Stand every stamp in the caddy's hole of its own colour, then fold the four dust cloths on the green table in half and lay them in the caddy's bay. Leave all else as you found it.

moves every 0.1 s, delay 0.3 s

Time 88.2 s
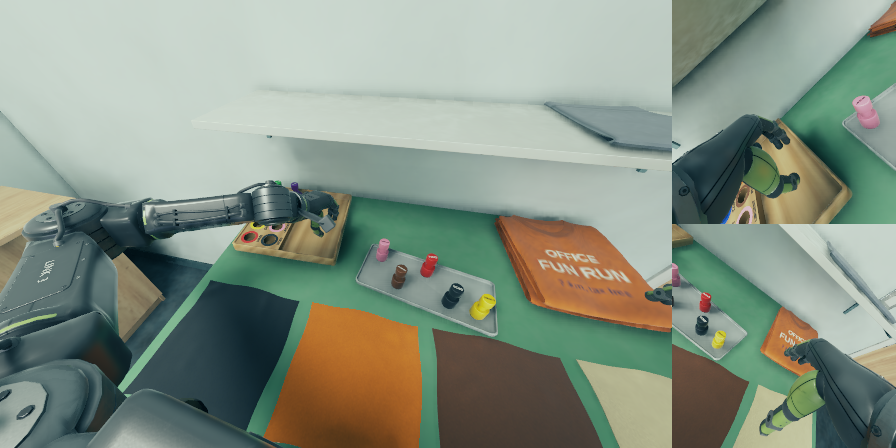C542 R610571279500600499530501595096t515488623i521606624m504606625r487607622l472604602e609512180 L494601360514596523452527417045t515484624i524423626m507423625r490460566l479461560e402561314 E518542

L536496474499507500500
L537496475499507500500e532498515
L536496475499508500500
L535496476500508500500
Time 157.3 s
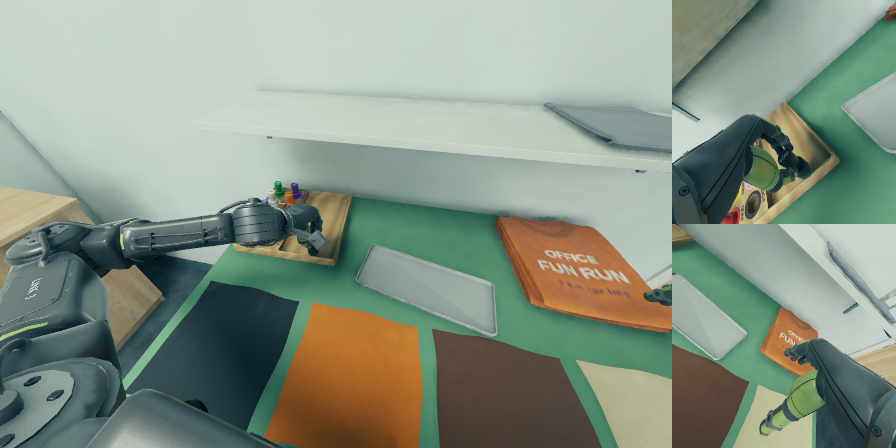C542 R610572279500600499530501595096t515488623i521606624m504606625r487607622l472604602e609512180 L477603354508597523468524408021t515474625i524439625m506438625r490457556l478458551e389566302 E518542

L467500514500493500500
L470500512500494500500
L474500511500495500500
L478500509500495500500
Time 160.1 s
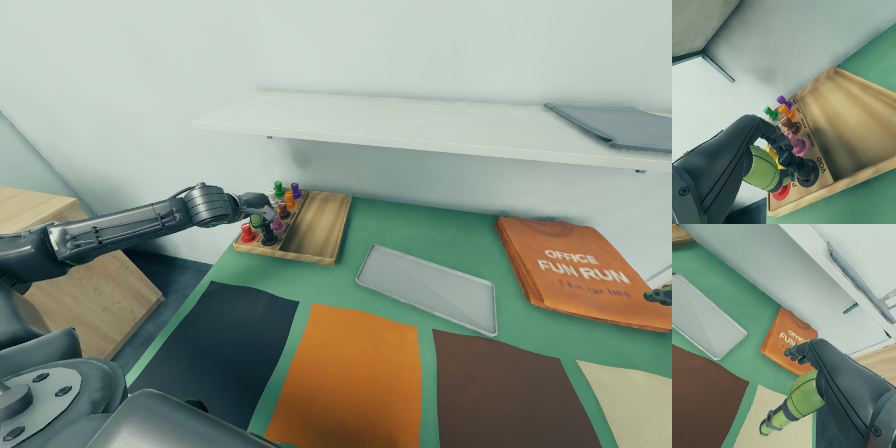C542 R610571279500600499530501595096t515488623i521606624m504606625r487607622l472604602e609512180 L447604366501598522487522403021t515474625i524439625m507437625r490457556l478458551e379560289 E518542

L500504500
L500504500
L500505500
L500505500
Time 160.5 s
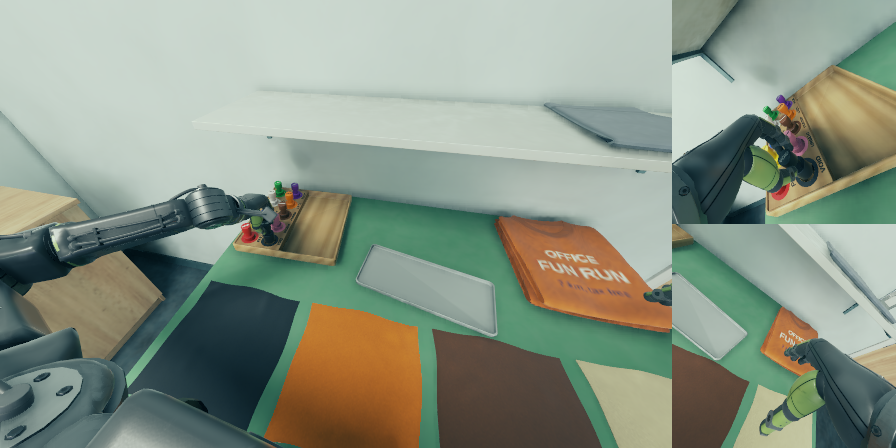C542 R610571279500600499530501595096t515488623i521606624m504606625r487607622l472604602e609512180 L447605366501598522487522403021t515474625i524439625m507437625r490457556l478458551e379560290 E518542

L500505500
L500505500
L500504500t500490497
L500502500
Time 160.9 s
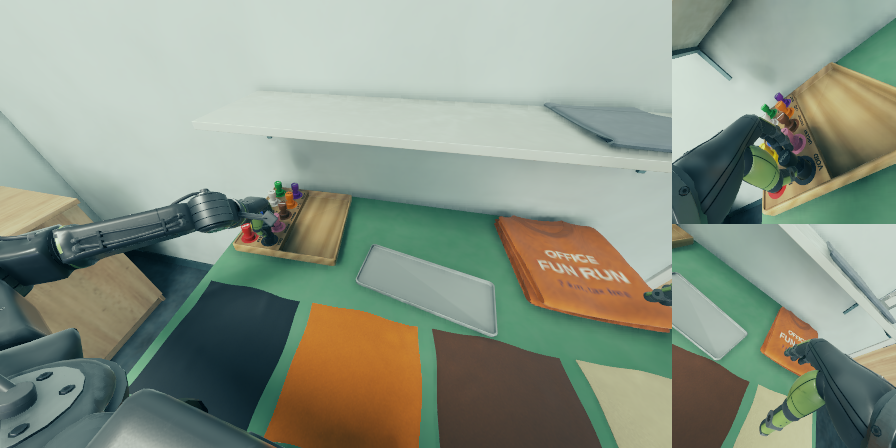C542 R610571279500600499530501595096t515488623i521606624m504606625r487607622l472604602e609512180 L447608366501598522487522403021t515474625i524439625m507437625r490457556l478458551e379561290 E518542

L501501500
L501501500
L500502500
Lt503490498
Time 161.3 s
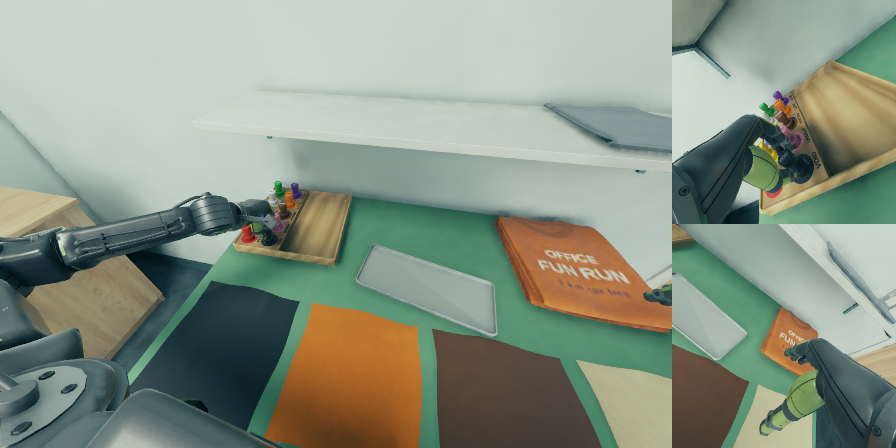C542 R610571279500600499530501595096t515488623i521606624m504606625r487607622l472604602e609512180 L447610366501598522487522403021t514474624i524439625m507437626r490457556l478458551e379561290 E518542

L500501499
hold
L500501500
Lt502489498i498508498m500503499
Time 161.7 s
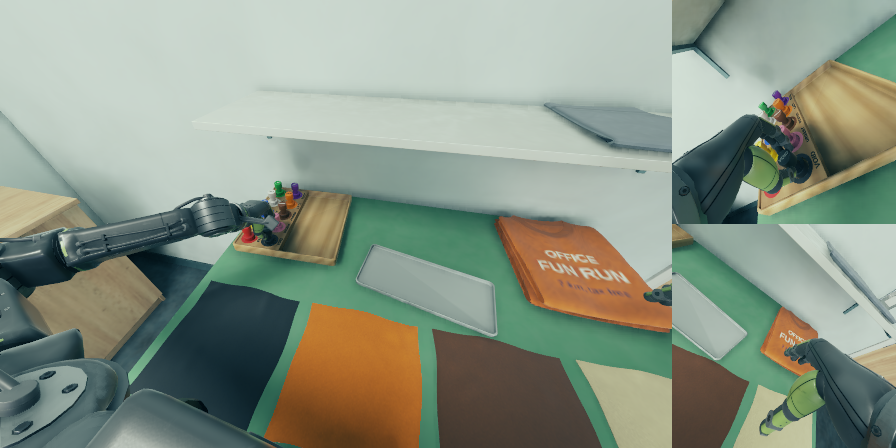C542 R610571279500600499530501595096t515488623i521606624m504606625r487607622l472604602e609512180 L447610366501598522487522403021t514474624i524439625m507437626r490457556l478458551e379561290 E518542

Lt502487497i498509497m499504498
L500499500t502486497i498510497
hold
Lt503486497
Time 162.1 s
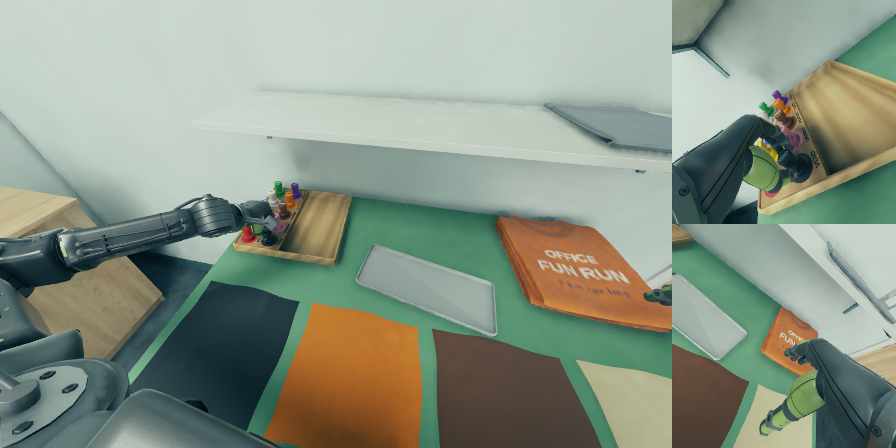C542 R610571279500600499530501595096t515488623i521606624m504606625r487607622l472604602e609512180 L447610366501598522487522403021t515473624i524439626m507437625r490457556l478458551e379561290 E518542

hold
hold
hold
Lt501491498i499507498m500502499
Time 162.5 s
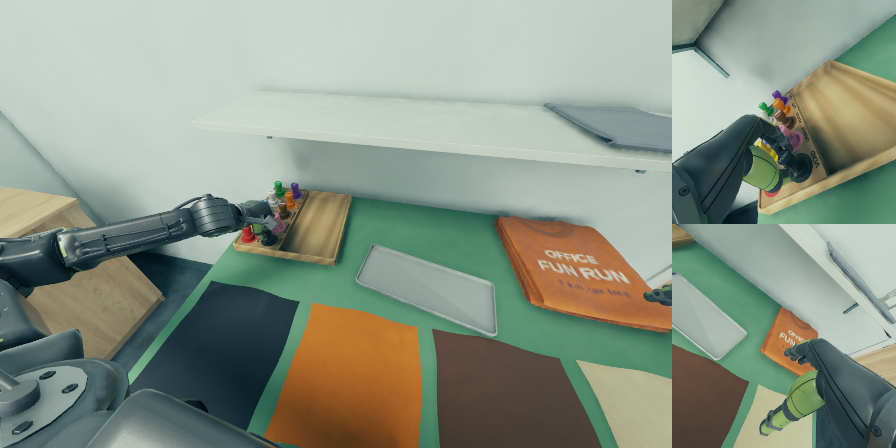C542 R610571279500600499530501595096t515488623i521606624m504606625r487607622l472604602e609512180 L447610366501598522487522403020t515473624i524439626m506438625r490457556l478458551e379561290 E518542

Lt500498500i500502500m500501500
Lt500502500i500498500m500498500
Lt500503500i500496500m500496500
Lt500506500i500491500m500493500r500501501l500500501
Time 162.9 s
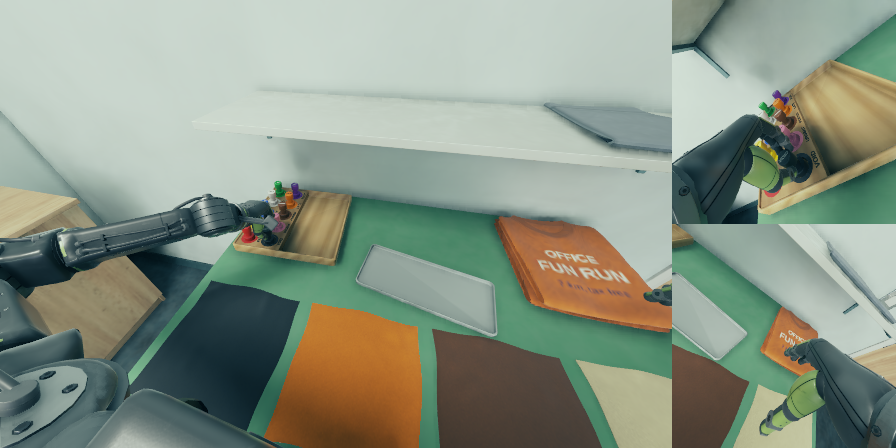C542 R610571279500600499530501595096t515488623i521606624m504606625r487607622l472604602e609512180 L447610366501598522487522403021t515474625i525438626m506437625r490457556l478458551e379561290 E518542

Lt501511499i499485499m500488500r500502504l500502504
L501500500t501507500i499489500r500501503l500501503
Lt500503500r500501506l501501505
Lt500499500i500499500
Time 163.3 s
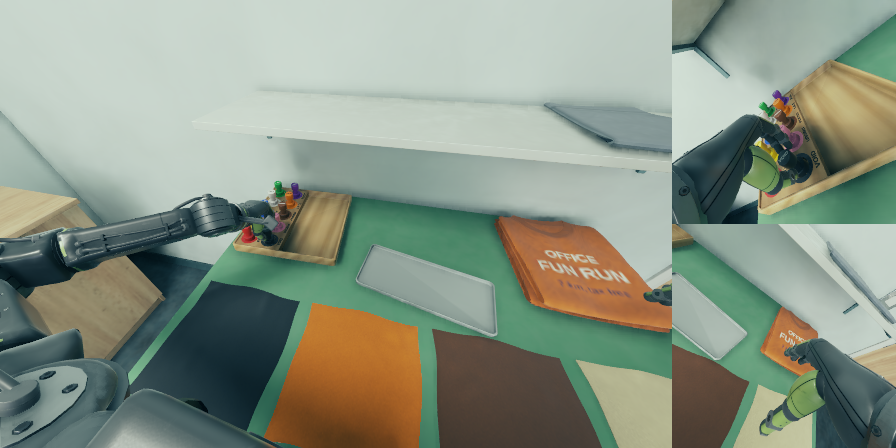C542 R610571279500600499530501595096t515488623i521606624m504606625r487607622l472604602e609512180 L447610366501598522487522403037t515481624i524429626m506429625r490458557l478459552e379561290 E518542

Lm501499500l500500503
L500498500r500500502l500500502
L500493500501500500500r500500502
L499487500503500499500
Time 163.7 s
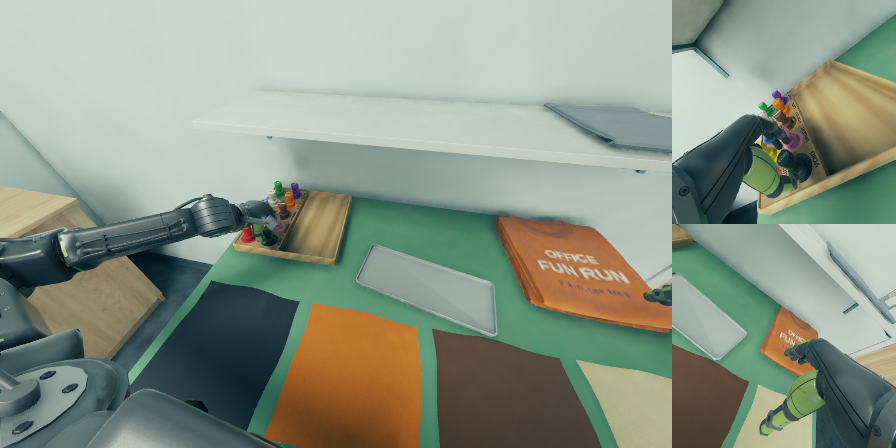C542 R610571279500600499530501595096t515488623i521606624m504606625r487607622l472604602e609512180 L447610366501598522487522403045t515483624i524423626m506423625r490459563l478460557e379561290 E518542

L499482499504500498500r500501501
L500482499504500498500r500501501l501501501
L501489499
hold
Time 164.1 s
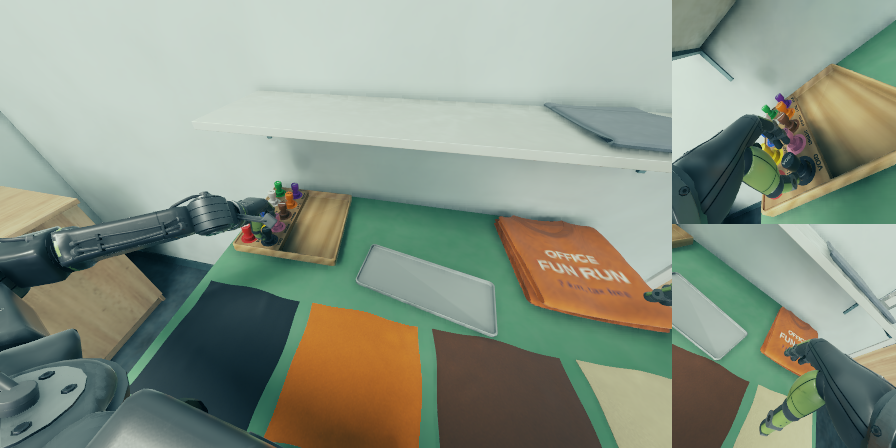C542 R610571279500600499530501595096t515488623i521606624m504606625r487607622l472604602e609512180 L447605366503597525487525404045t515483624i524423625m507423625r490459565l478460559e378560288 E518542

hold
hold
hold
L499494499
L500488498t500501500
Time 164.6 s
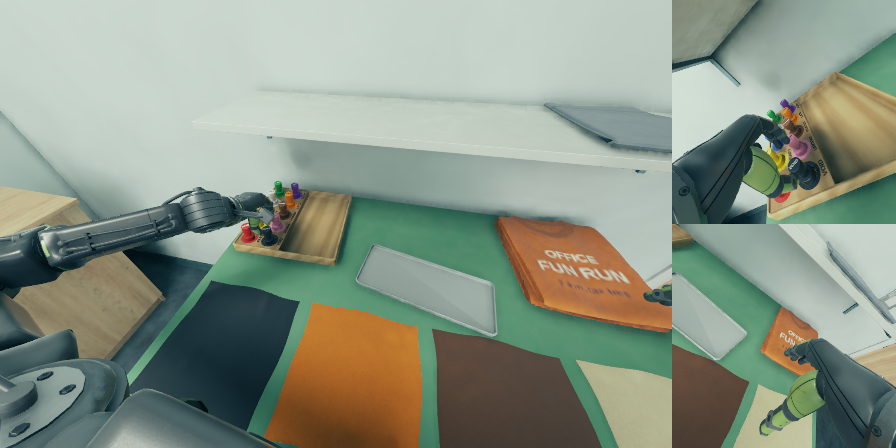C542 R610571279500600499530501595096t515488623i521606624m504606625r487607622l472604602e609512180 L447603366503596527487527405045t515483624i524423625m507423625r490460566l479461560e378559287 E518542

L501483496500502500500
L501483493498504500500t500503500i500498500m500498500
L502485491497506501500t500502500
L503487490496508501500t500504500i500496500m500496500
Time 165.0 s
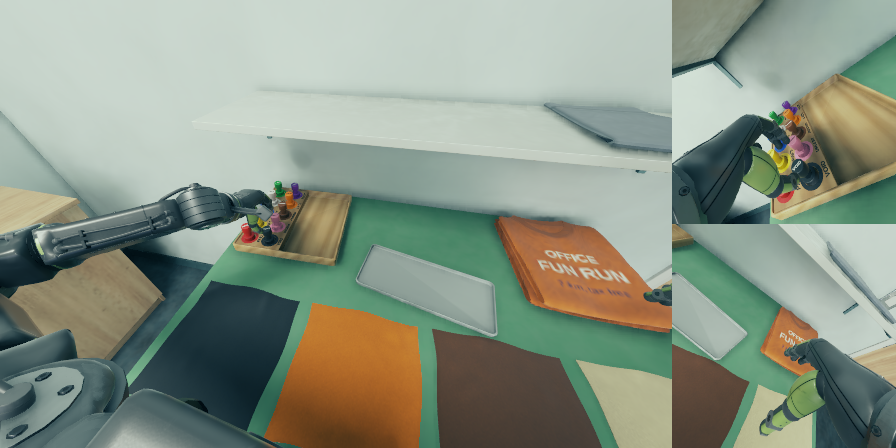C542 R610571279500600499530501595096t515488623i521606624m504606625r487607622l472604602e609512180 L447599365504596527486527405046t515484624i524423625m507423625r490460566l479461560e378558287 E518542

L503490489495509501500
L503491489495509501500t500504500i500496500m500496500
L503493489495509501500t500502500
L503494490496508501500t500502500i500498500
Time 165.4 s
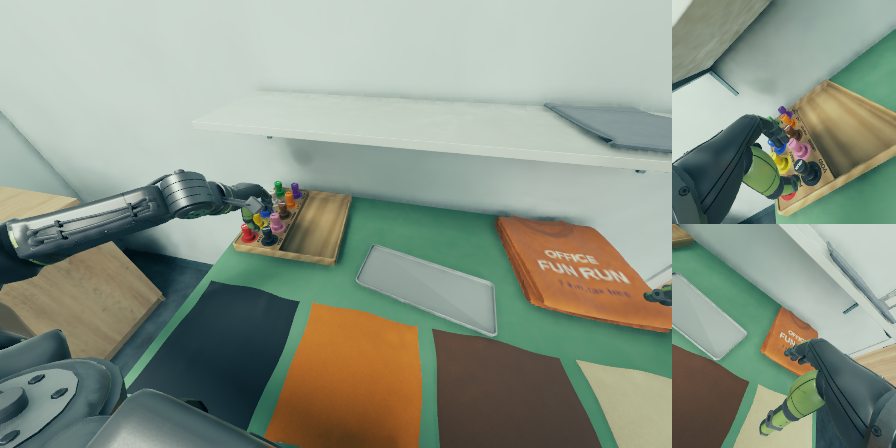C542 R610571279500600499530501595096t515488623i521606624m504606625r487607622l472604602e609512180 L448593360505598521476521405053t515487624i524419625m507419625r490460566l479461560e376556284 E518542

L503495493497506501500
L502496495498504501500
L501498497
L501499499499501500500
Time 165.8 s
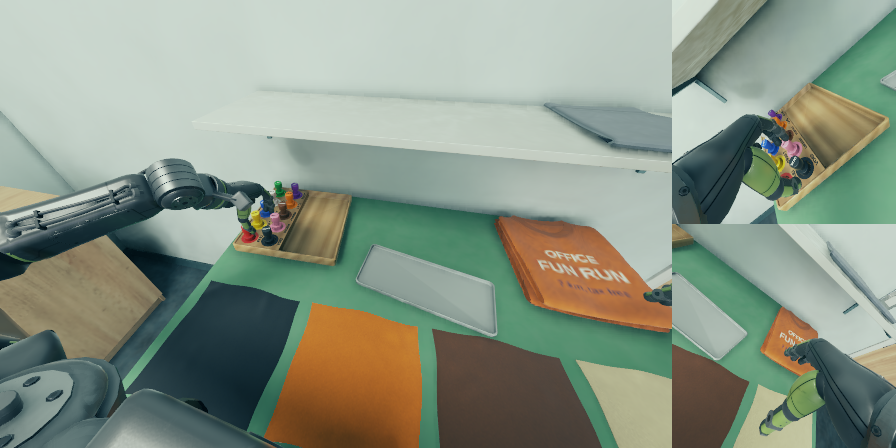C542 R610571279500600499530501595096t515488623i521606624m504606625r487607622l472604602e609512180 L450591356505599514464515408058t515490624i524417625m507417625r490460566l479461560e376555283 E518542

hold
hold
L500500500 B499500501
B495499508
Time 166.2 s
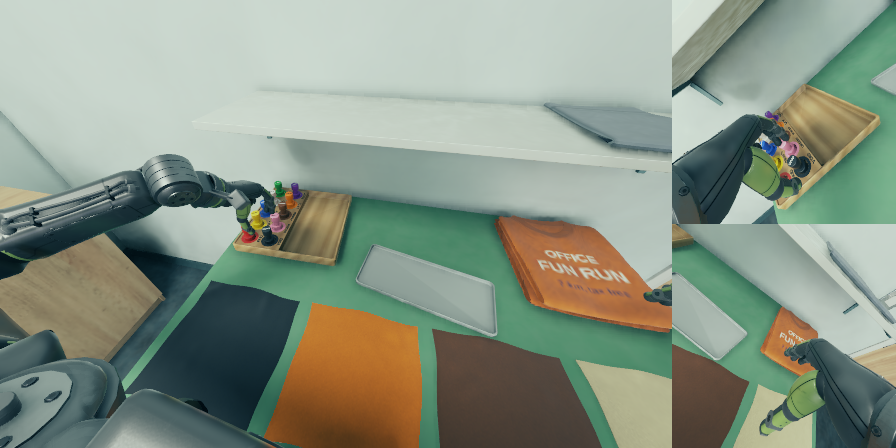C542 R610571279500600499530501595096t515488623i521606624m504606625r487607622l472604602e609512180 L450590355505599513462514408058t515490624i524417625m507417625r490460566l479461560e376555283 E518542

B487497522
B478495537
B470493550
B463491561
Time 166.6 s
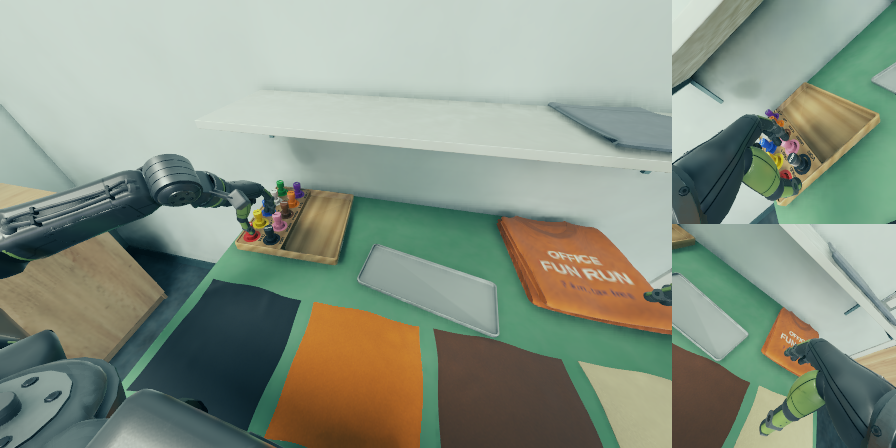C542 R610572278500600499530501595096t515488623i521606624m504606625r487607622l472604602e609512179 L450591355505599512462513408058t515490624i524417625m507417625r490460566l479461560e376555282 E518542

B459490568
B458489571
B459489570
B461490566
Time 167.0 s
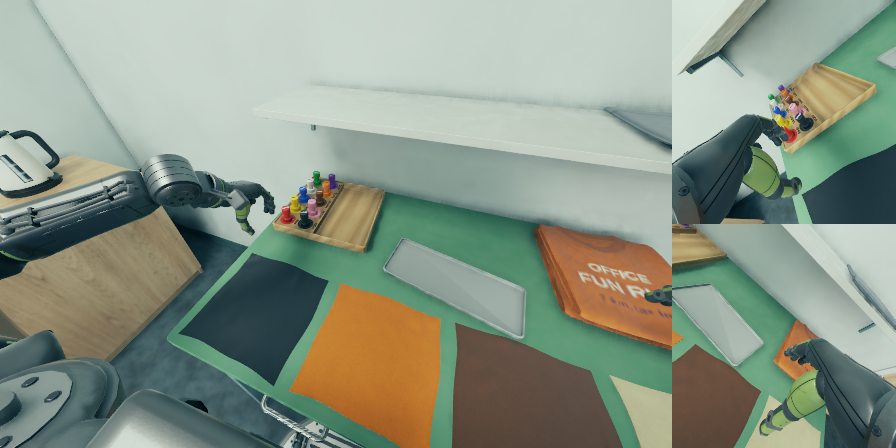C542 R610571278501600499530501595096t515488623i521606624m504606625r487607622l472604602e609512180 L450590355506599513463514408058t515490624i524417625m507417625r490460566l479461560e376555283 E518542

B465492558
B472494547
B480495533
B489497518
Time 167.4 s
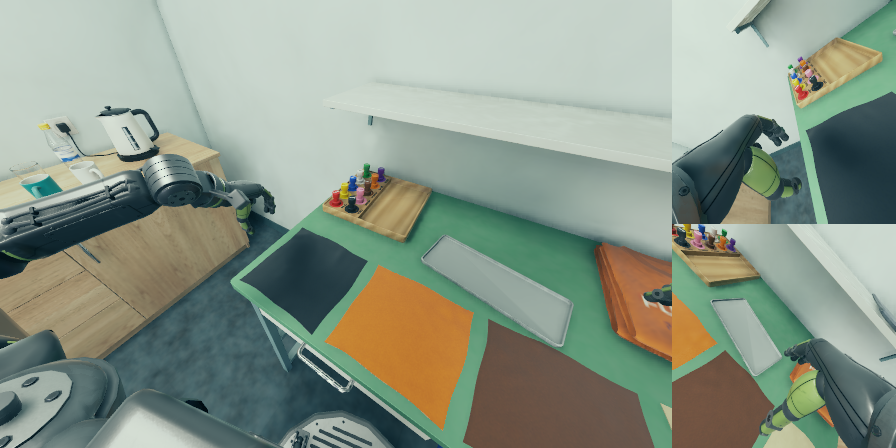C542 R610571279500600499530500595096t515488623i521606624m504606625r487607622l472604602e609512181 L450590355506599513463514408058t515490624i524417625m507417625r490460566l479461560e376555284 E518542

hold
hold
hold
hold
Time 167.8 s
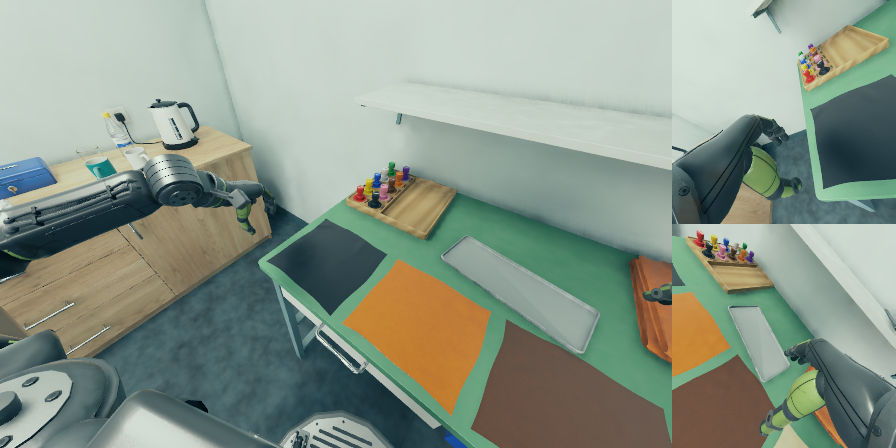C542 R610572279500600499530500595096t515488623i521606624m504606625r487607622l472604602e609512182 L450590356506599513462514408058t515490624i524417625m507417625r490460566l479461560e376555284 E518542

hold
hold
hold
hold
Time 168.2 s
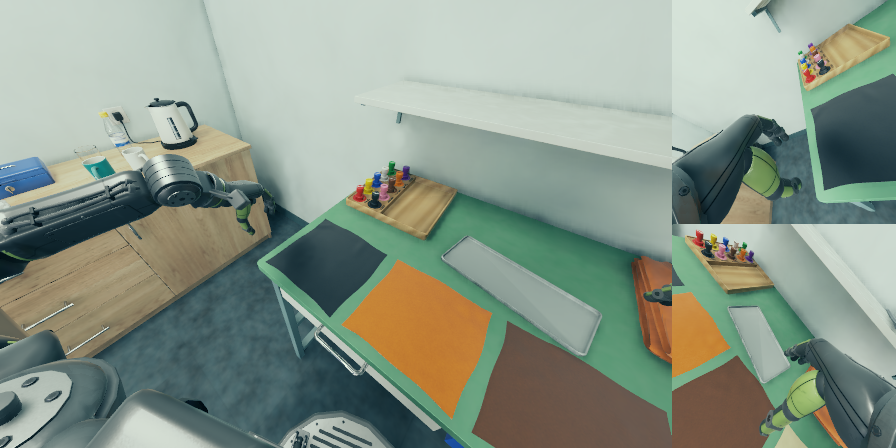C542 R610571279500600499530501595096t515488623i521606624m504606625r487607622l472604602e609512180 L450590355505599513462514408058t515490624i524417625m507417625r490460566l479461560e376555283 E518542

E497501
E481505
E452513
E421521
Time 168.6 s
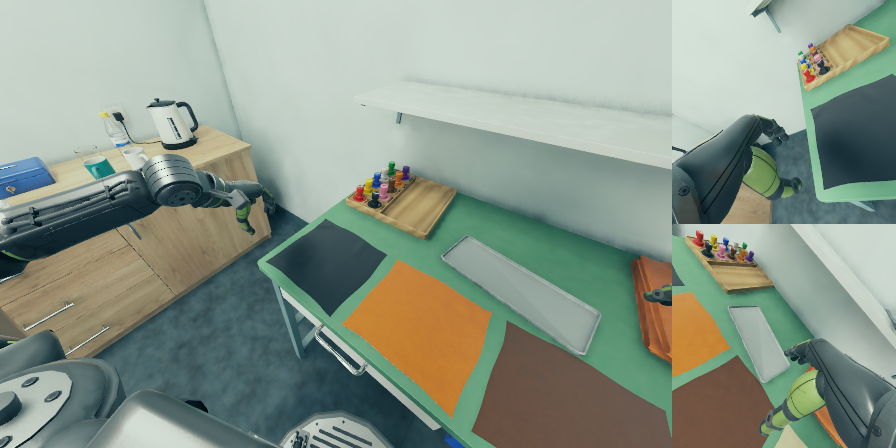C542 R609571279500600499530501596096t515488623i521606624m504606625r487607622l472604602e609512180 L450590355505599513463514408058t515490624i524417625m507417625r490460566l479461560e376555283 E518542

E403526
E405525
E428519
hold
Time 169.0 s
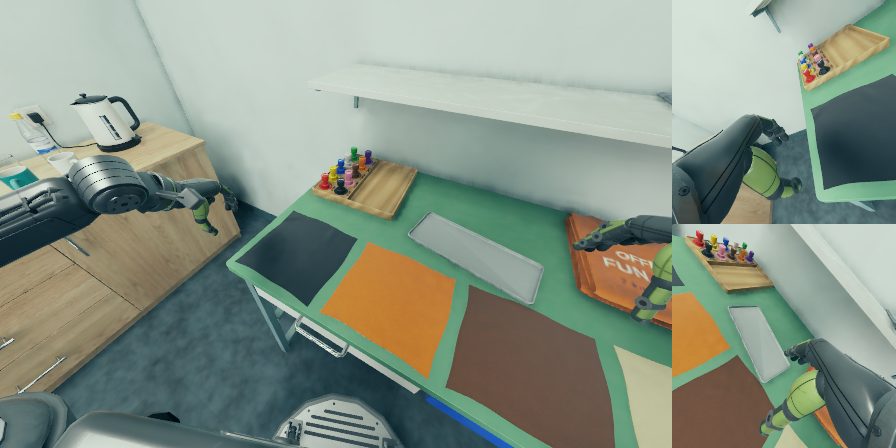C546 R592570308501600499503501600096t515488623i521606624m504606625r487607622l472604602e618510213 L417589338502599514489514402058t515490624i524417625m507417625r490460566l479461560e366553249 E502546

hold
hold
hold
hold
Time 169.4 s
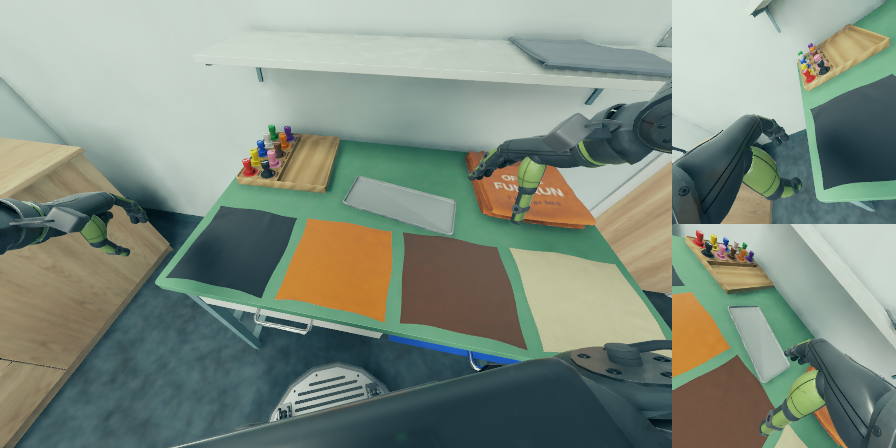C550 R570569329501600500478501598096t515488623i521606624m504606625r487607622l472604602e619509243 L394587316498599514513514402058t515490624i524417625m507417625r490460566l479461560e365552216 E488550

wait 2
Lt500501500i500498500m500499500
Lt500506501i499493501m499496501r500501505l500500501
Lt500513501i498489501m499489501r499498527l501502514
Lt500518499i498483499m498482500r496472551l499491538
Lt500515498i498485498m498482499r497445548l493459546
Lr498438524l491438527
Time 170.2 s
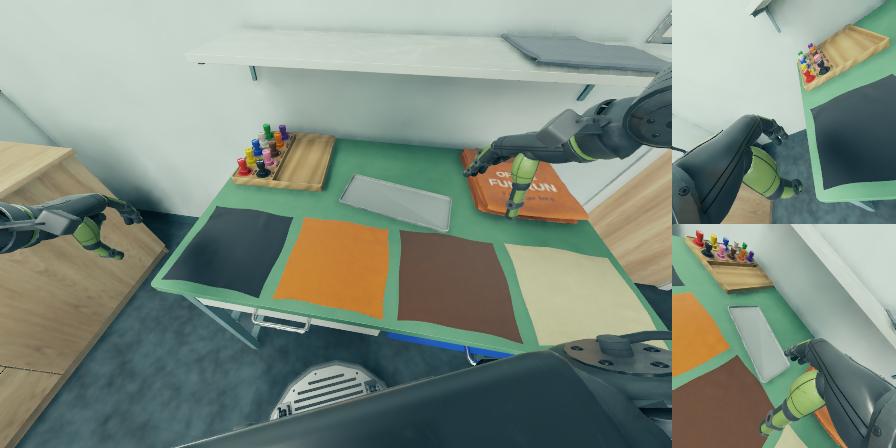C550 R570569329501600500478501597096t515488623i521606624m504606625r487607622l472604602e619509244 L393587315498599514514514402072t515497625i523409626m506412626r490462576l480463564e365552216 E488550

Ll495451504
Lr501483498l499475493
Ll500490495
Lr500498499
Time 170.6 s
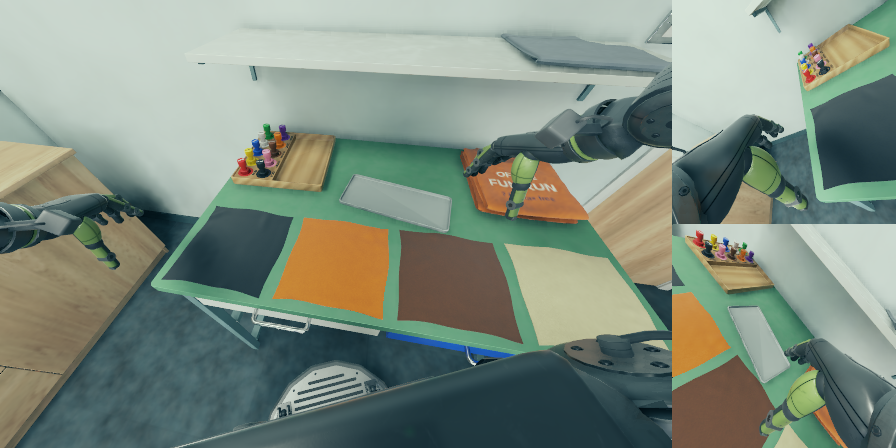C550 R570569329501600500478501598096t515488623i521606624m504606625r487607622l472604602e619509244 L393587315498599514514514402096t515512623i521396625m504394625r487398623l471406607e365552216 E488550

R501501501
R501502503500499501500e505508502
R501504505500498503500e509515505
R502507507500497504500e511519507
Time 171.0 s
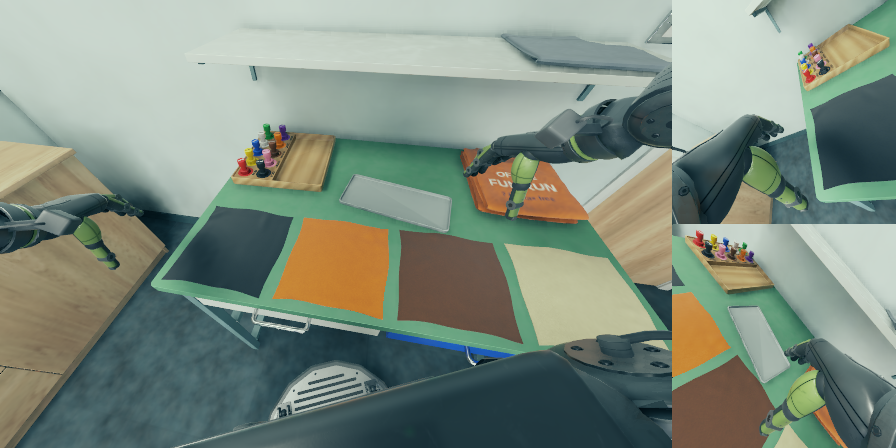C550 R570569330501600500478501598096t515488623i521606624m504606625r487607622l472604602e619509244 L393587315498599514514514402096t515512623i521396625m504394625r487393622l471396602e365552216 E488550

R502510508500496504500e512524509
R500513510500495504500e513529512
R497515512500493505500e513533516
R493518513499491505500e512537520
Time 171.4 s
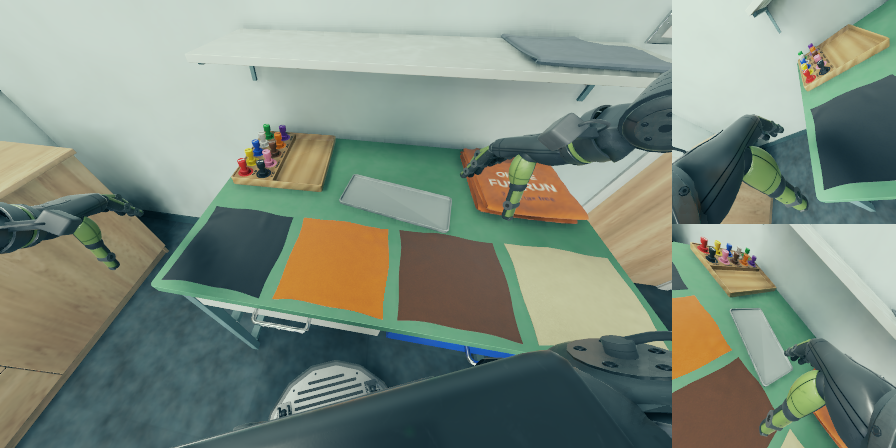C550 R570572332495600499473499596096t515488623i521606624m504606625r487607622l472604602e623518247 L393587315498599514514514402096t515512623i521396625m504394625r487393621l471396602e365552216 E488550

R489521514499490505500e509540525
R484524515499489505500e506541528
R478525516500487504500e502542532
R472526515500485503500
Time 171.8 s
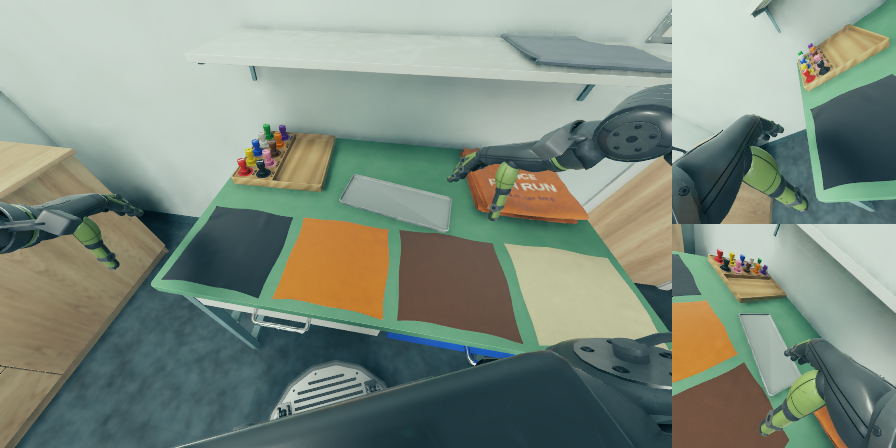C550 R567580337488599497461498592096t515488623i521606624m504606625r487607622l472604602e628533256 L393587315498599514514514402096t515512623i521396625m504394625r487393621l471396602e365552216 E488550

R465525515501484503500
R460525513501482501500e487536542
R456522511501481500500e482531542
R452519509502480499500e478527542
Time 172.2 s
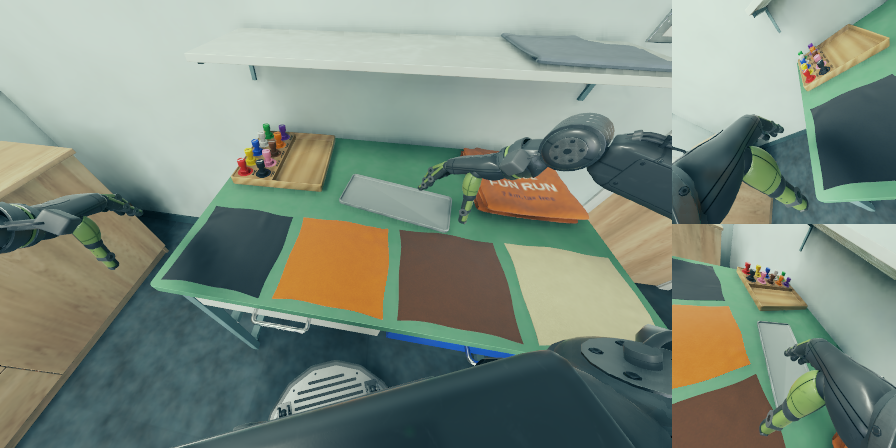C550 R556590343484598493445496583096t515488623i521606624m504606625r487607622l472604602e628547267 L393587315498599514514514402096t515512623i521396625m504394625r487393621l471396602e365552216 E488550

R451519506503481498500e475523540
R451515503504481498500e472518538
R453512501504481497500e471514535
R457510499505482497500e471510531
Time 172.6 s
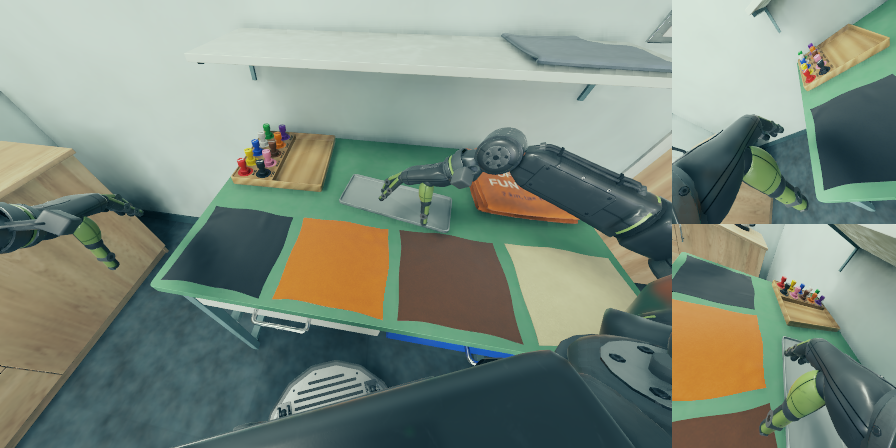C550 R534602347487599491421496561096t515488623i521606624m504606625r487607622l472604602e617564289 L393587315498599514514514402096t515512623i521396625m504394625r487393621l471396602e365552215 E488550

R461508497505483497500e471507528
R466506496505485496500e474504524
R471504496504488496500e477501520
R477503496503490498500e481500515
